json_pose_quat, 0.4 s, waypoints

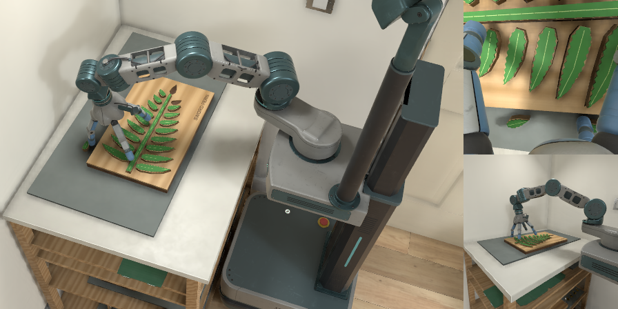R 647 110 54, -17 -14 -97, 74 64 -23, 160, tips 0 -92 158, 124 0 138, 0 92 158, -124 0 138. Base. Camera 91 1109 1491, 11 -58 -81, -95 -29 8
{"arm": {"position": [0.647, 0.110, 0.054], "rotation": [0.050, -0.413, -0.904, 0.102], "gripper": 0.160, "thumb": [0.000, -0.092, 0.158], "index": [0.124, 0.000, 0.138], "middle": [0.000, 0.092, 0.158], "ring": [-0.124, 0.000, 0.138]}, "base": [0.000, 0.000, 0.000]}

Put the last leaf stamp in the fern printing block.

{"arm": {"position": [0.656, 0.115, 0.048], "rotation": [0.049, -0.414, -0.903, 0.101], "thumb": [0.000, -0.093, 0.158], "middle": [0.000, 0.093, 0.157], "ring": [-0.124, 0.000, 0.139]}, "base": [0.000, 0.000, 0.001]}
